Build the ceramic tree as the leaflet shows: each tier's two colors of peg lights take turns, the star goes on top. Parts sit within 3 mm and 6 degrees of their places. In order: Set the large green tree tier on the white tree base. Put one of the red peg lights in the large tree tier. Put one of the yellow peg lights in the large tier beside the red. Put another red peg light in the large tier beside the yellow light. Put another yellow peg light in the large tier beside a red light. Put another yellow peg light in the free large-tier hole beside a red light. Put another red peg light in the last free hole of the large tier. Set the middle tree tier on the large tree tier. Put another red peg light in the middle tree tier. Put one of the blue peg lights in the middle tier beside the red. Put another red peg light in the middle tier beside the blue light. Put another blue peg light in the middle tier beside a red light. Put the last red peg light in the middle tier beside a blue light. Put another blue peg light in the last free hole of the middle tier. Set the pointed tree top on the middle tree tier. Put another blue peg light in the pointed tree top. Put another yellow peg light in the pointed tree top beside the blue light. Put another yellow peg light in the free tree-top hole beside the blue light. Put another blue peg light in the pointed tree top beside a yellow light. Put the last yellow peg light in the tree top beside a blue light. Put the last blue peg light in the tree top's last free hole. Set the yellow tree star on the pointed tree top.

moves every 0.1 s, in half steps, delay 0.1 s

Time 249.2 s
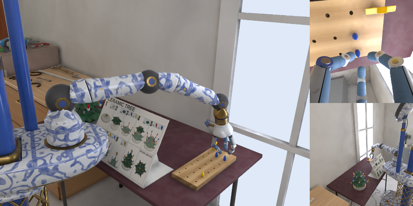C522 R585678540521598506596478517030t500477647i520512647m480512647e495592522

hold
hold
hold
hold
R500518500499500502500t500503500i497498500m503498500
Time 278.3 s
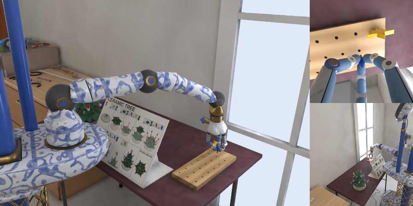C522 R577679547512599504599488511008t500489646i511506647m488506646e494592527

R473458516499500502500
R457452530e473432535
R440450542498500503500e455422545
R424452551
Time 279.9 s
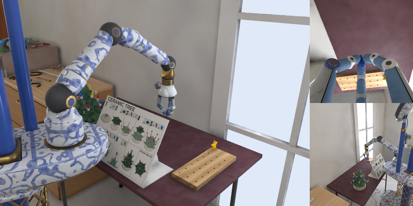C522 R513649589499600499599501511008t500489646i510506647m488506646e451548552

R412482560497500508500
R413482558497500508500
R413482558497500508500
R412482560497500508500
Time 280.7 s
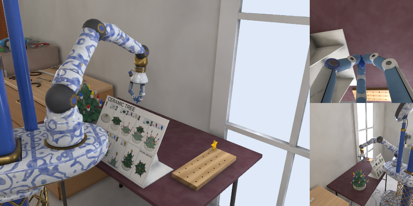C522 R476641613490599495599511511008t500489646i510506647m488506646e436546558

R412486560498500506500
R412486560498500506500
R412488560498500506500
R412488560498500506500
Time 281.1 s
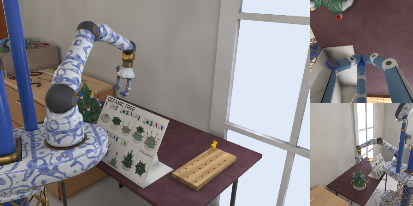C522 R457638626486599494598515510008t500489646i510506647m488506646e429549562

R413490558498500506500
R413490558498500506500
R413492558500500504500
R420494555500500504500
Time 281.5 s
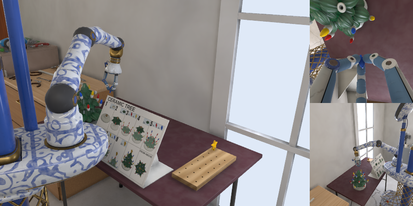C522 R435636640482598492598519510008t500489646i510506647m488506646e422560570

R429498548
R445500538501500503500
R462502526501500503500
R479504515
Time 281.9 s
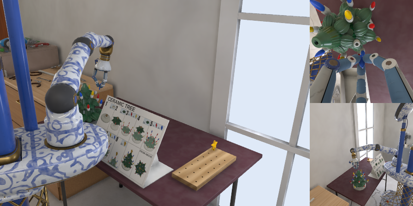C522 R420635650480598491597521510008t500489646i510506647m488506646e420571575

R491504506
R497500501
hold
hold
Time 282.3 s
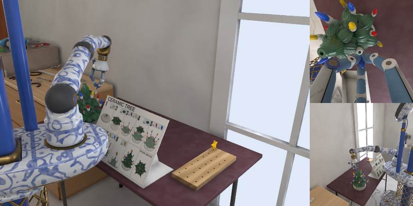C522 R418636651479597491597522510008t500489646i510506647m488506646e420573576

R497508501499500502500
R494514501496498502500
R493518500
R494518498
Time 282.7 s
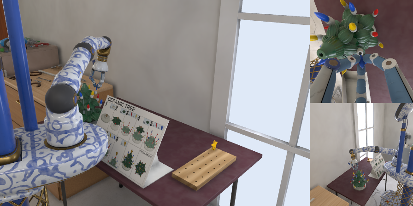C522 R417637651478597490597523510008t500489646i510506647m488506646e420575577

R493516496
R495514497
R498508499
hold
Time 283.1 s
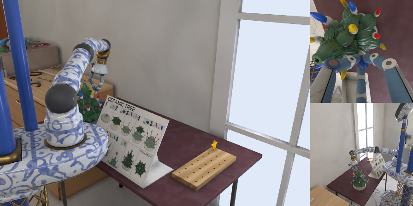C522 R416641650478597489597523511008t500489646i510506647m488506646e419575577

R500500500
hold
Rt500506497i492495496m508495496
R501498498498500499500t500502499i497498499m503498499
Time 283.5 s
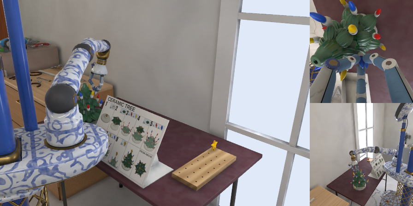C522 R416641651478597489597523511008t500489646i510506647m488506646e419575577

Rt500499500i501500500m499500500
R500498500t500499500i501501500m499501500
R500496500t500498500i502501500m498501500
Rt500498500i502501500m498501500
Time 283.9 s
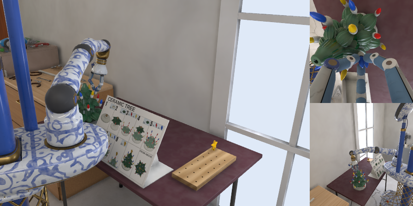C522 R416641650479597489597522510012t500487647i512507647m487507647e419576577

R503494499t500494500i505503500m495503500
R504488500t500489500i509506500m491506500
R506480502t500489500i509505500m492505500
R508470503m495503500
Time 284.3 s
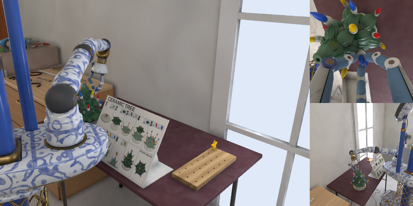C522 R416640651479597489597522510022t500481647i516509647m483510647e419576577

R511460502498502499500
R525458490499504497500
R543464477499504497500
R565476461499506497500
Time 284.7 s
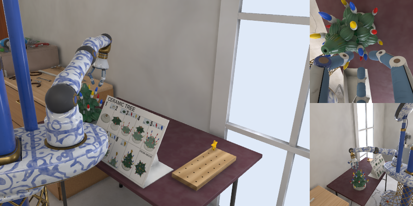C522 R420632650480597489597521509036t500474647i522513647m478513647e422576577

R583492451500508496500e505418465
R589500445502510494500
R589506445500512493500
R591512447500512493500
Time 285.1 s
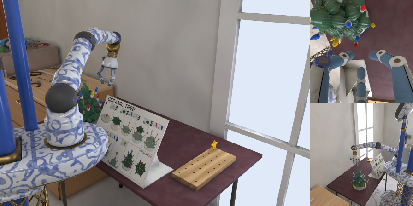C522 R436630641482598490598519503036t500474647i523513647m478513647e424559570

R591514447501512491500
R589516445499514490500
R590518448499514490500
R589520450501514491500
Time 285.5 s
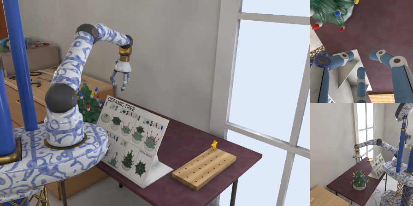C522 R457633629486599492599513493036t500474647i523513647m478513647e428552564

R588520447501516491500
R588520447502518489500
R587522449504516490500
R588524447504516490500
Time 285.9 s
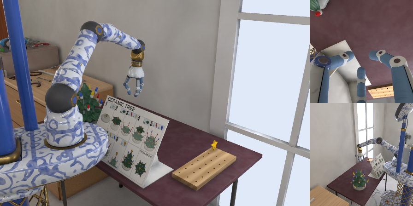C522 R479638617493600495598506480036t500474647i523513647m478513647e436549560

R588524447503518492500e528506494
R587524449501518491500
R587524449502516489500
R587524449504516490500
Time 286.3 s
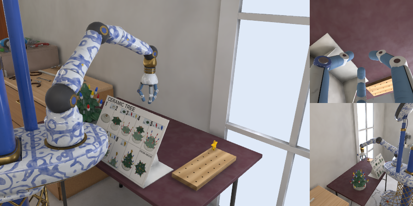C522 R496643607497600497595502469036t500474647i523513647m478513647e441550559

R587526449505518492500
R587528449505518492500
R587528449504516490500
R587526449504516490500
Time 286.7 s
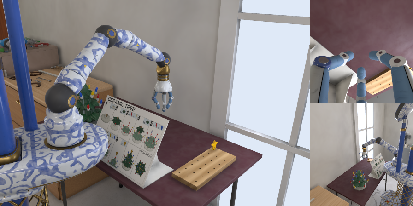C522 R516649596503600501590497456036t500474647i523513647m478513647e451553557

R587528449505516492500
R587530449505516492500
R587530449505516492500
R587530449504514493500
